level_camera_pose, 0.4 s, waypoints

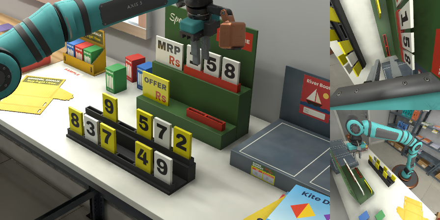R 105 581 1371, 7 99 7, 68 -10 73, 26. Camera 844, 1 48 88, 100 -1 0
R526645593507599507568490573026

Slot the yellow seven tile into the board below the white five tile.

R486656578503600503568496573026
